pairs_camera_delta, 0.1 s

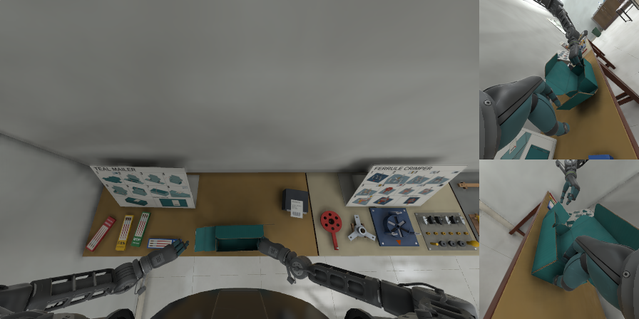R 112 408 807, -14 1 99, -95 -29 -13, 0, tips 12 33 124, 17 51 123, 6 46 60, -10 43 56. L -266 392 737, 30 -7 95, -87 39 30, 25, tips 15 -19 125, 15 -75 125, 6 -43 74, -10 -40 66. Base. Head 0 69. Camera 1695, 0 -36 -93

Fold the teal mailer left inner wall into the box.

R: position x=+1 y=+8 z=+13 rotation rx=+0.0 ry=+0.4 rz=-0.3 grip=-1 thumb thumb_x=+5 thumb_y=+23 thumb_z=-9 index index_x=+3 index_y=-13 index_z=-7 middle middle_x=+0 middle_y=-1 middle_z=+4 ring ring_x=+0 ring_y=+0 ring_z=+0 | L: position x=-4 y=+6 z=+13 rotation rx=+1.5 ry=+2.8 rz=+0.1 thumb thumb_x=+0 thumb_y=+0 thumb_z=+0 index index_x=+0 index_y=+0 index_z=+0 middle middle_x=+0 middle_y=+0 middle_z=+0 ring ring_x=+0 ring_y=+0 ring_z=+0 | base forward=+0 left=+0 turn_left=+0.0
